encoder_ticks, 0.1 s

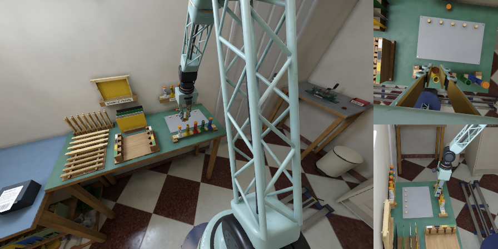R joints 6 29 117 2 25 -6, 736 -72 150, 17 0 -99, -3 -100 0, 24. Torso joints 161. Camera 59 179 710, 70 -28 -66, -37 -93 0
2118,2376,3380,2069,2328,1981,24,161

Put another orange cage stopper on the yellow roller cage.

2129,2358,3410,2078,2334,1941,14,160
